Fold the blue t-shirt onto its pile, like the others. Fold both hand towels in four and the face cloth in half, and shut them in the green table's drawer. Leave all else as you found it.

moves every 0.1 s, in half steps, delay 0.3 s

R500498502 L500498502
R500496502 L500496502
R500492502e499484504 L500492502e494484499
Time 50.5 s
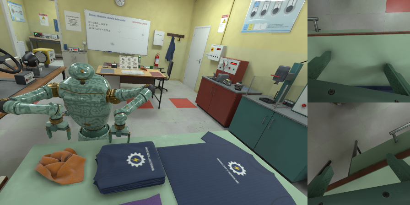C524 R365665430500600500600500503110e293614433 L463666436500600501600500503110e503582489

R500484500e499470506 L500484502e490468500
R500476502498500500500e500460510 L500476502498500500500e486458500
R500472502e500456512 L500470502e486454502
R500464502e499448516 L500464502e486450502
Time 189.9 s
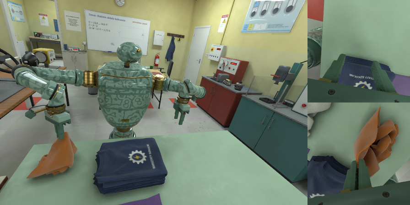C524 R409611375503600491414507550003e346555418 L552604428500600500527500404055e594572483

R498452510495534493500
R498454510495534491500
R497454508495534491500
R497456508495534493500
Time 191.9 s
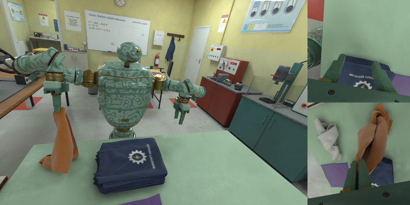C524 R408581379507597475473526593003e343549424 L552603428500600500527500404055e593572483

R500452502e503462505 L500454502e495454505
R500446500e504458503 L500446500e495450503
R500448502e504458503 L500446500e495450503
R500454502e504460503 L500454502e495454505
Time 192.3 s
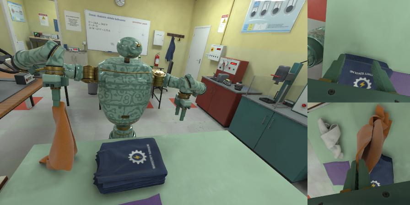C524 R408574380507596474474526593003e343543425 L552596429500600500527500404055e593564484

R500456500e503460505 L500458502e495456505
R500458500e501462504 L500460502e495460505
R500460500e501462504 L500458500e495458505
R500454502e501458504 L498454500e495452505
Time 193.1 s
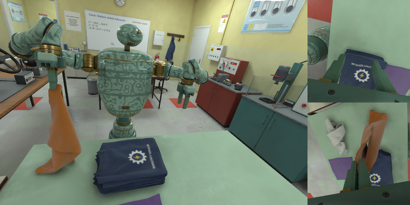C524 R408554380507596475474526593003e344525426 L552576429500600500527500404055e590544486

R500456500e504456503 L500456500e497454504
R500462502e502462502 L500462500e497460504
R500460500e502462500 L500460500e497458504
R500452500e504456501 L500454500e497454504
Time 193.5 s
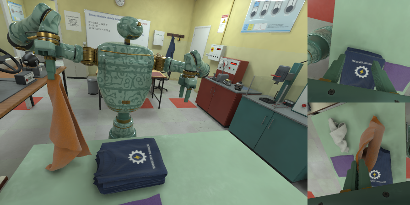C524 R408544380507596475474526593003e345515427 L552567429500600500527500404055e589534487

R500454502e504456501 L500454502e497454504
R500454502e502456500 L500454502e497454504
R500454500e504456501 L500454502e497452504
R500456500e504458501 L500456500e498456502
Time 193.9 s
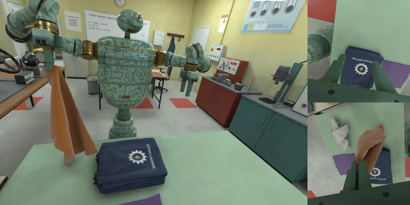C524 R408535379507596475473526593003e345507427 L552558428500600500527500404055e589524487

R500462500e502462500 L500462500e498462502
R500458502e502460500 L500458500e498458502
R500454502e502456500 L500454500e498452502
R500454502e502456500 L500454502e498452502
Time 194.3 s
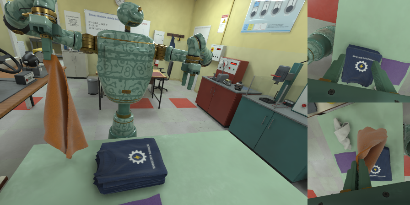C524 R408526380507596475473526593003e346498428 L552548429500600500527500404055e588515488

R500452500e504454499 L500454502e498452502
R500452500e504454499 L500452500e498452502
R500454500e502456498 L500452500e498452502
R500452500e502456498 L500454500e498452502
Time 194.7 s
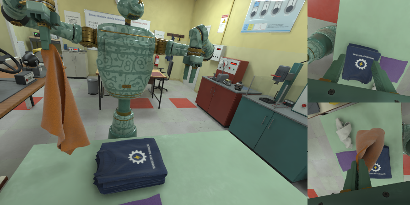C524 R408516380507596475474526593003e346487428 L552538429500600500527500404055e588503488

R500452502e502454498 L500454502e500452502
R500452502e502454498 L500452502e500452502
R500454502e502456498 L500452502e500452500
R500456500e502458498 L500456500e500454500
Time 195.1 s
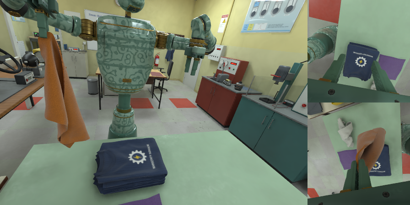C524 R408507379507596475473526593003e346480428 L552529428500600500527500404055e587495488

R500462500e502462498 L500462500e500458502
R500468500e500466498 L500470500e500462502
R500476502e500476498 L500476500e500472502
R500484502 L500484502e500482500
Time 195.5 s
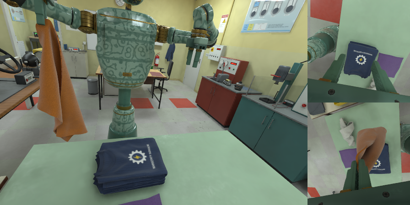C524 R408497379507596475473526593003e346470428 L552520428500600500527500404055e587485489

R500490502 L500492502
R500494500502500500500
L500496500
hold
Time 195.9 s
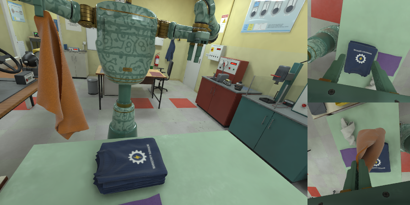C524 R408492379507596475474527593003e346465428 L552515428500600500527500404055e587479489

R500498502
hold
hold
hold
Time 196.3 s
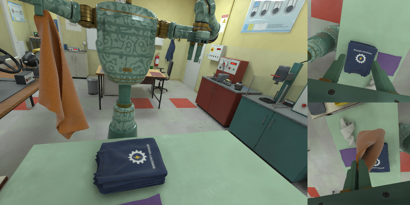C524 R408492379507597476473525593003e347465427 L552514428500600500527500404055e587479489

hold
hold
hold
hold
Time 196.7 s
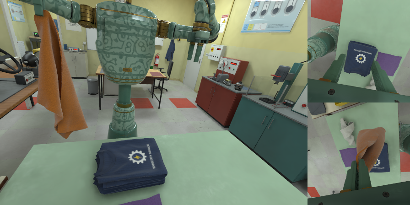C524 R408492379507597475473526593003e347465427 L552514428500600500527500404055e587479489

hold
hold
hold
hold
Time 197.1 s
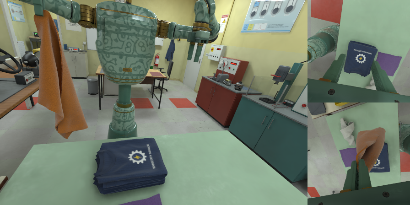C524 R408492379507597475473526593003e347465427 L552514428500600500527500404055e587479489

hold
hold
hold
hold
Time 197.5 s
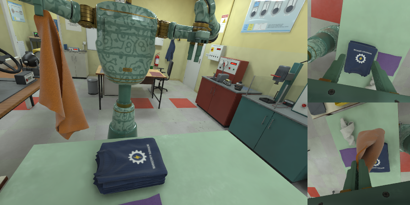C524 R408492379507597475473526593003e347465427 L552514428500600500527500404055e587479489

hold
hold
hold
hold
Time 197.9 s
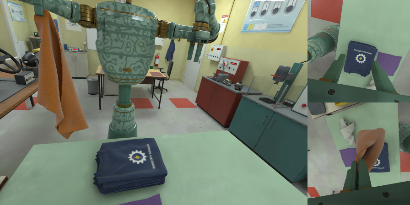C524 R408492379507597475473526593003e347465427 L552514428500600500527500404055e587479489

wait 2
B500501500
B499504500
B498509500
B498513500
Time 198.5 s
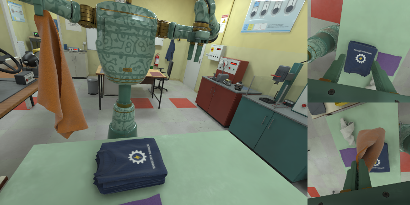C524 R408492379507597475473526593003e347465427 L552514428500600500527500404055e587479489

B497517500
B496521500
B496525500
B495528500
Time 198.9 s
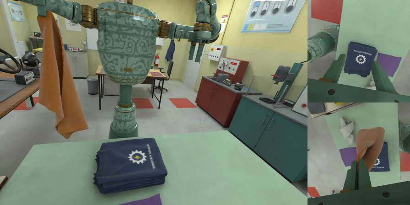C524 R410492381507597475473526593003e350465429 L555514430500600500527500404055e590479490

B494531500
B494535500
B494538500
B493541500
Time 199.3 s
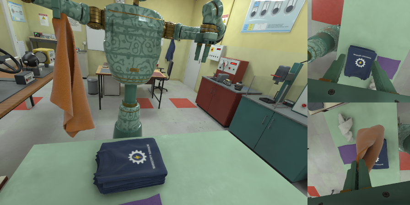C524 R420492385507597475473526593003e359465433 L564514434500600500527500404055e599479495

B492543501
B492545501
B492547500
B491549500
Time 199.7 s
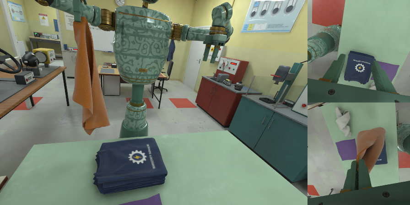C524 R434492392507597475473526593003e373465440 L579514441500600500527500404055e614479502

B491550500
B491551500
B491551500
B491552501
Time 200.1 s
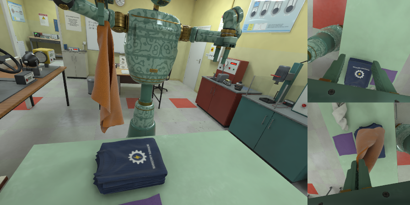C524 R452492401507597475473526593003e391465449 L597514450500600500528500404055e632479511

B491552501
B490551500
B491550500
B491550500
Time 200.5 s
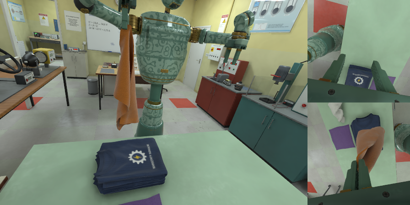C524 R475492412507597475473526593003e416465461 L620514461500600500528500404055e657479523

B491549500
B492547500
B493544500
B492542500
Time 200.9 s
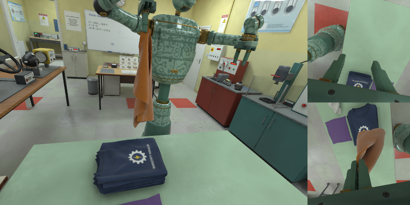C524 R492492420507597475473526593003e431465468 L637514470500600500528500404055e671479530

B493540501
B494537501
B494534500
B494531500
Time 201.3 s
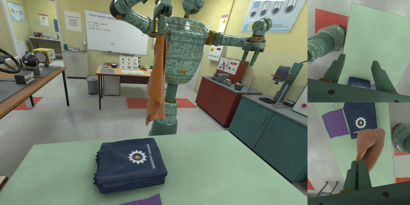C524 R510492429507597475473526593003e448465477 L654514478500600500528500404055e689479539

B495527500
B496523500
B496520500
B497516500
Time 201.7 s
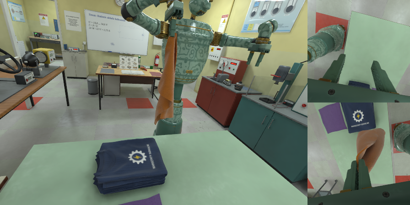C524 R524492435507597475473526593003e462465483 L668514485500600500528500404055e702479546

B498512500
B499508500
hold
hold
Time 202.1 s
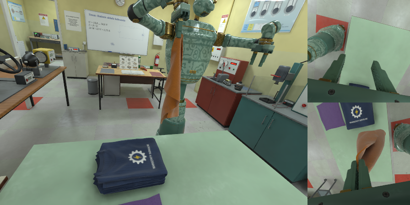C524 R531492439507597475473526593003e470465487 L676514489500600500528500404055e710479550

hold
hold
hold
hold
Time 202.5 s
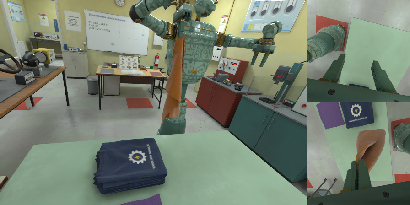C524 R533492440507597475473526593003e472465488 L678514490500600500528500404055e712479550

hold
hold
hold
hold
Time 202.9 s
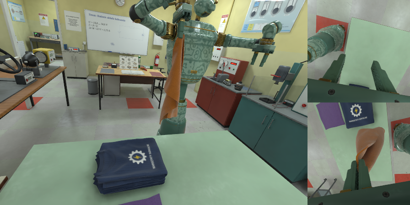C524 R533492440507597475473526593003e472465488 L678514490500600500528500404055e712479550

R517498505 L506502501499500504500
R535498508 L512506502497500508504
R557500512502500500500 L518512501496500513500
R572500516504500501500 L522516502495500515500
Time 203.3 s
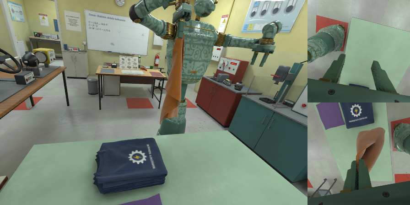C524 R533492440507597475473526593003e472465488 L677514489500600500528500404055e712479550

R580498518 L522518502495500517500
R580498518502502500500 L520518501495500519504
R578498519502502500500 L516518501495500519500
R578498519502500498500 L514518500495502517500
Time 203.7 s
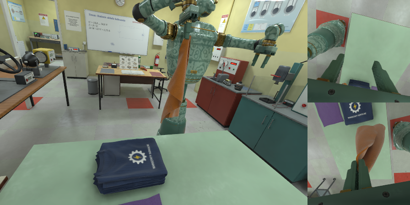C524 R544492442507597477473524593003e479464482 L680517490492600497528500404059e713481555

R578498519502500498500 L512520502495502517500
R578500519504502501500 L508520499495500517503
R578500519 L504518499495498519500
R578498519502500498500 L502518500492500521500
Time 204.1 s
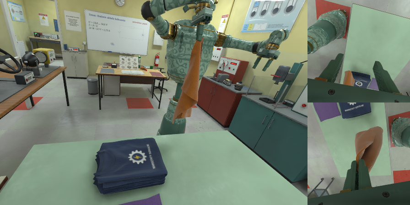C524 R560492446506597478473523594003e492461476 L684521489478597494527500404063e715485560

R576498519502500498500 L498520500492500521500
R576498521 L496522497494500521500
R577500521502500500500 L497522495494500523500
R577500521 L497522495492500523500
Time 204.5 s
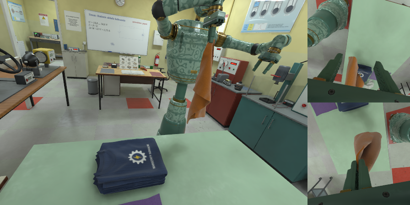C524 R579492450506598480473520594003e510459471 L685526489463592489527500404066e715489566

R577500521 L497522495492500523500
R576498521502500498500 L497524495494500523500
R575498523 L495524495494500523500
R573498523 L495524495492500521500
